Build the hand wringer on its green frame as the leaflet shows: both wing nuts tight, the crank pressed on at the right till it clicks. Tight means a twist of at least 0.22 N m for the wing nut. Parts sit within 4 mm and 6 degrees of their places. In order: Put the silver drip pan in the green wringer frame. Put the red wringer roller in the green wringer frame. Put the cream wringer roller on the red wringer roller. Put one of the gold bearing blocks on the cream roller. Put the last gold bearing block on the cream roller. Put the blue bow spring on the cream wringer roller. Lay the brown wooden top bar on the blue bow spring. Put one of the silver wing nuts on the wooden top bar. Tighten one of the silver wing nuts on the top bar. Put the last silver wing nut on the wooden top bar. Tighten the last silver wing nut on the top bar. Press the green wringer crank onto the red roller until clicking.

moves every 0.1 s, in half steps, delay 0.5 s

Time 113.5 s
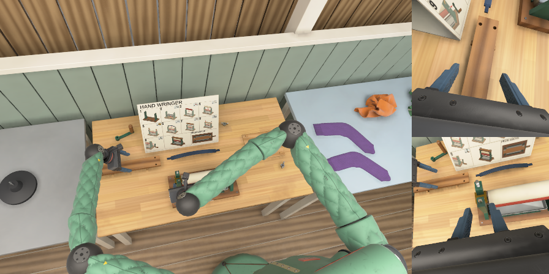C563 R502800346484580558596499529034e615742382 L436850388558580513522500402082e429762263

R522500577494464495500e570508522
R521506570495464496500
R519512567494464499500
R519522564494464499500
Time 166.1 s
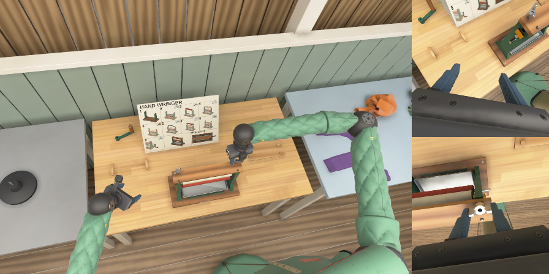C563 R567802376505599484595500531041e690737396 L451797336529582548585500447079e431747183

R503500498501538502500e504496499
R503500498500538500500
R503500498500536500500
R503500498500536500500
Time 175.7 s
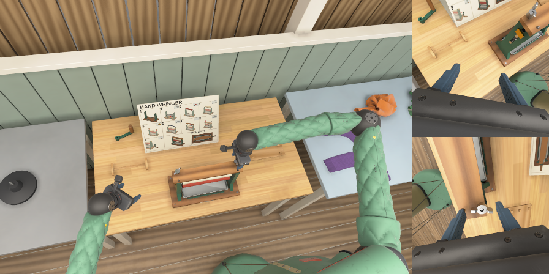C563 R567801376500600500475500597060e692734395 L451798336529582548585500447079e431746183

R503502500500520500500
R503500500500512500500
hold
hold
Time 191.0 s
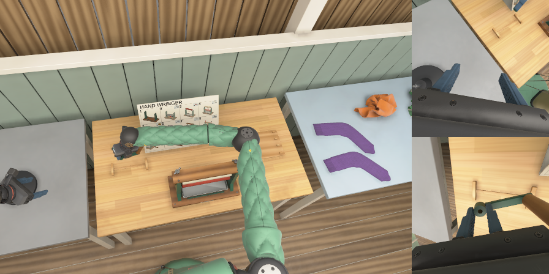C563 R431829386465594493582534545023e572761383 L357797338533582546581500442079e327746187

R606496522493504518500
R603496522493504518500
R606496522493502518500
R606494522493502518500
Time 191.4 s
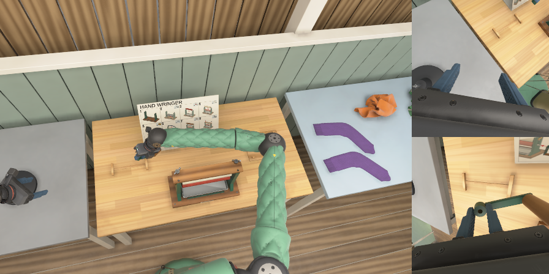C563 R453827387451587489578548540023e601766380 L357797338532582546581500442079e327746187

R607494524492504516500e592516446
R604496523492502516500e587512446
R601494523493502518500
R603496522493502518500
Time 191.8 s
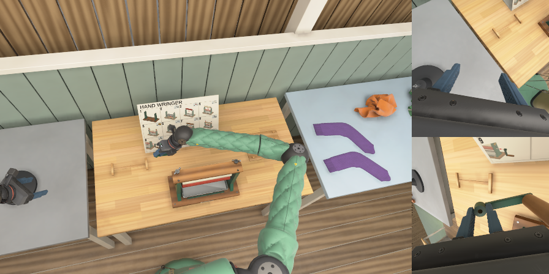C563 R474826392440579487571560536023e627771371 L357797338532582546581500442079e327746186

R604494523493502518500
R604494523492502516500
R604494523492502516500
R606494522493502518500
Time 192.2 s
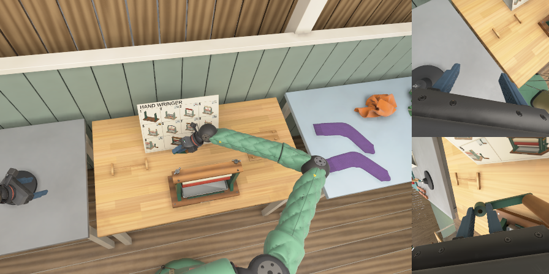C563 R497826397430570484564570532023e649774359 L357797338532582546581500442079e327746186

R607494524492502519500
R605494525491502517500
R607494524492502516500e535498457
R603494522493502518500e530494464
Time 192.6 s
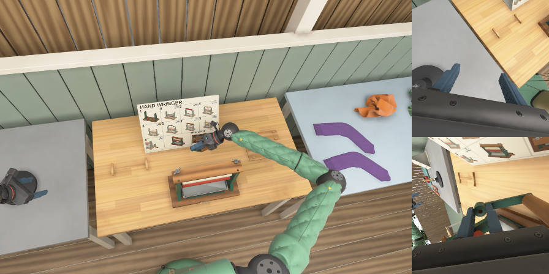C563 R519825402422560482555579526023e666777344 L357797338532582546581500442079e327746187

R606494522493502518500
R606494522492502516500
R608494515491502517500
R605498502490500520500
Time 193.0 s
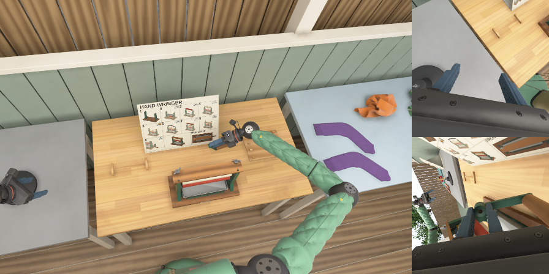C563 R542824407414548480544587521023e678779331 L357797338532582546581500442079e327746187

R597508475490500523500
R588514450490502523500
R568520425490502523500
R546522406490500520500
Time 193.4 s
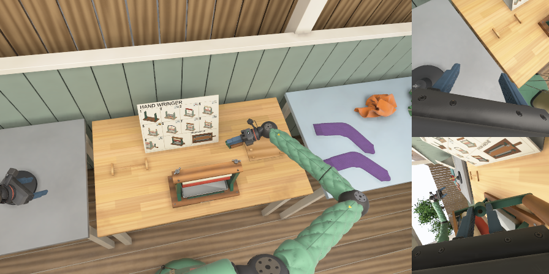C563 R565823412409536480533593515023e685777322 L357797338533582546581500442079e327746187

R531524400491498517500
R523524402492500516500
R507522411494500515500
R494516426494498512500
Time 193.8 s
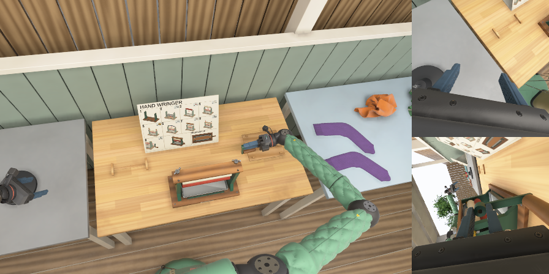C563 R584825405404519479518598508023e692775312 L357797338532583546581500442079e327746187

R478508452
R470502475500500503500
R477498487
hold
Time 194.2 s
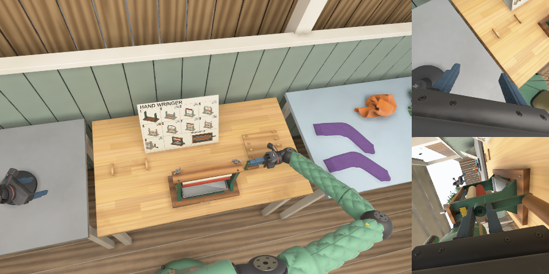C563 R590831384402505479505600502023e699770300 L357797338532583546581500442079e327746187

hold
hold
hold
R499498498
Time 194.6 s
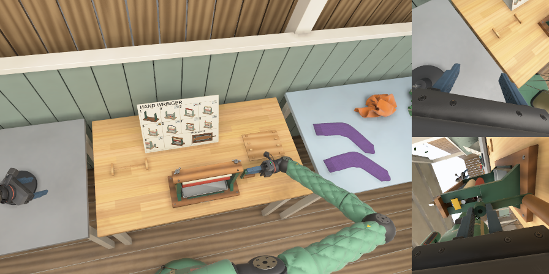C563 R585833375402500478500600500023e700770297 L357797338532583546581500442079e326746187

Re496500511
R499498498
hold
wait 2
R492496496
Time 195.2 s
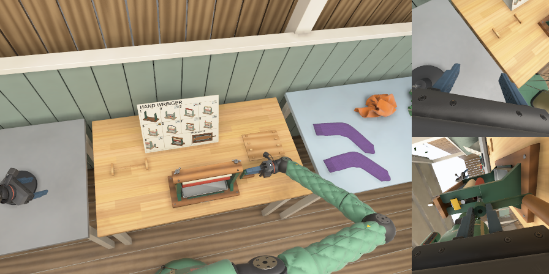C563 R585833375402500478500600500023e700770297 L357797338532583546581500442079e327746187

R485496494
R482496493497498500500
R485496494
R491496495
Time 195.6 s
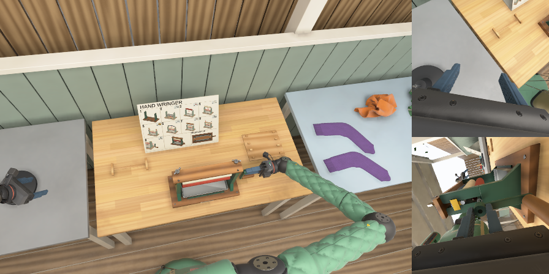C563 R585833375402500478500600500023e700769297 L357797338532583546581500442079e327746187

hold
hold
hold
R499498498
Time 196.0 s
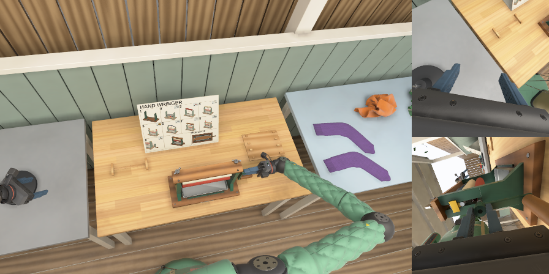C563 R582833375403500477500600499023e700770298 L357797338532583546581500442079e327746187

R494498499
R490496497
R492496496
R491498495
R491498495
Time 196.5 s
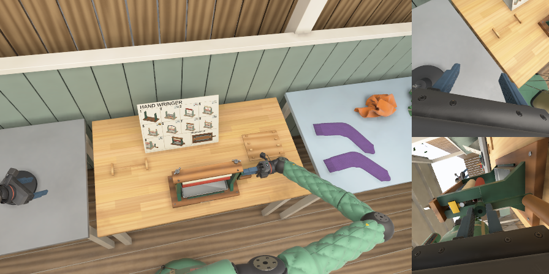C563 R581833374403500477500600499023e699770298 L357797338532583546581500442079e327746187

R489498496
R489498496
R490498497
R490498497
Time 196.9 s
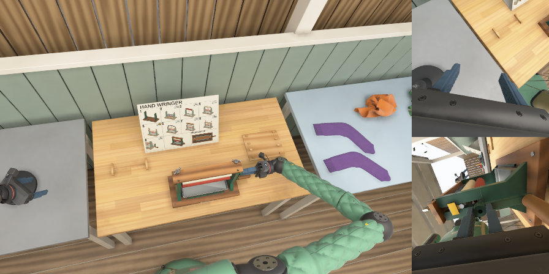C563 R579833374403500477500600499023e699771298 L357797338532583546581500442079e327746187

R493498498
R496498498
hold
hold
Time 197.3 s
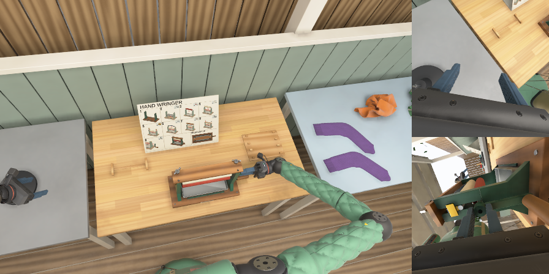C563 R577833373403500477500600499023e699771299 L357797338532583546581500442079e327746187

R486498495
R478498494
R471498492
R471498492
R467498490
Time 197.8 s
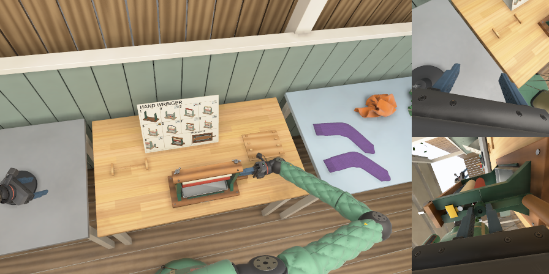C563 R576833373403500477500600499023e699772299 L357797338532583546581500442079e326746187

R464498490
hold
hold
R473498491
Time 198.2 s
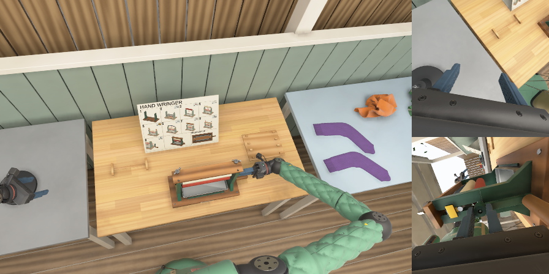C563 R576832373403500478500600499023e699772299 L358797339532583546581501442079e326746187

R481498495
R489498496
R496498498
R500498500
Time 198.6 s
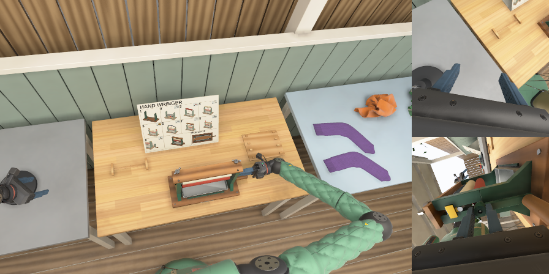C563 R575832373403500478501600499023e699772299 L358797339532583546581501442079e327746187

R503498500
R506498501
R507498502
hold
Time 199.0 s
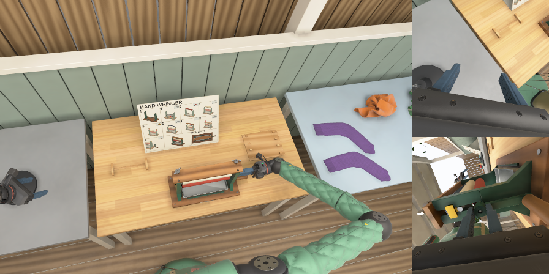C563 R575832373403501477501600499023e699772299 L356797338532583546582500442079e327746187

hold
R510498503
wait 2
R506498501500502500523
R503498500
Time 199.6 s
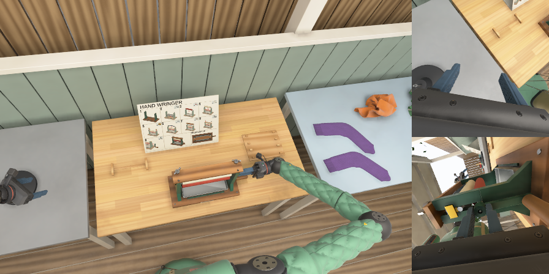C563 R575832373403500477501600499023e699772299 L356797338532582546582500442079e326746187

R517500502
R535498506
R554490511
R567482514501498502534
R572468515
R565452513500500500500
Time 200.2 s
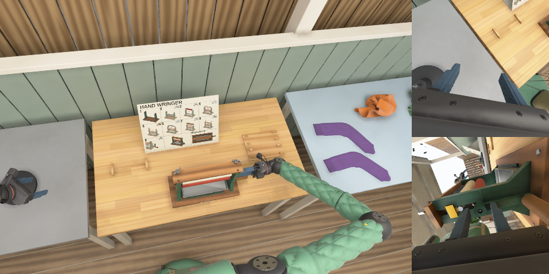C563 R576832373402501478501600499046e699772299 L357797338532583546581500442079e327746187

R557440512
R547438509
R536446507
R522462503
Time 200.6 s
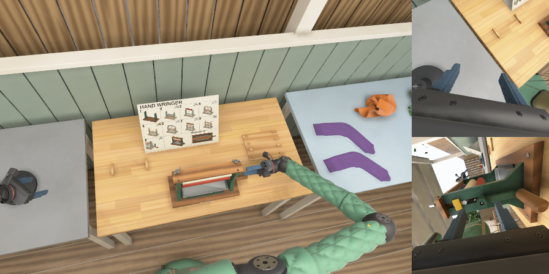C563 R586831376403500478500600499067e700768297 L357797338532583546581500442079e327746187

R511480501
R504492499
hold
hold
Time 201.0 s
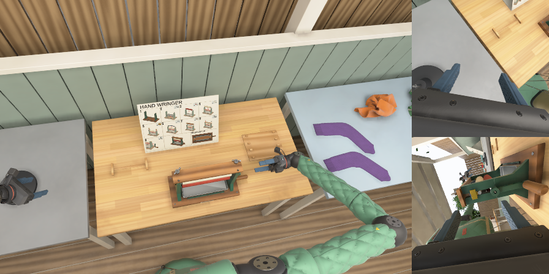C563 R599820378402500478501600499080e703759292 L357797338532583546581500442079e327746187

hold
hold
hold
hold
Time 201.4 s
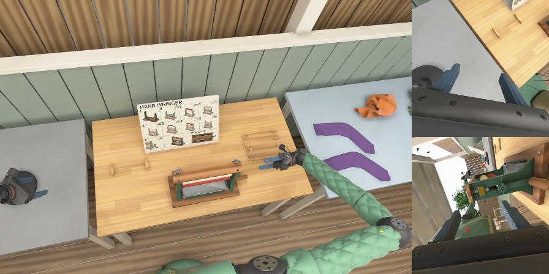C563 R602815379403500478500600499080e704756291 L357797338532583546581500442079e326746187

hold
hold
hold
hold
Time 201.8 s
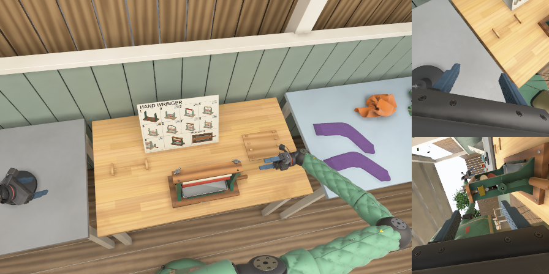C563 R602815379403500478500600499080e704756290 L357797338532583546581500442079e327746187

hold
hold
hold
hold
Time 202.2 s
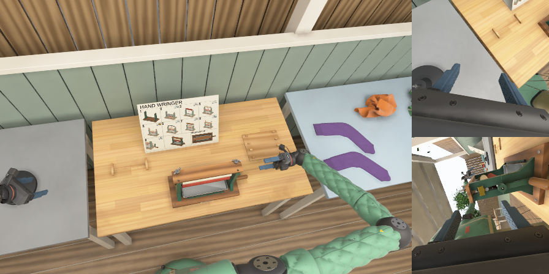C563 R602815379403500478500600499080e704756291 L357797338532583546581500442079e327746187

done
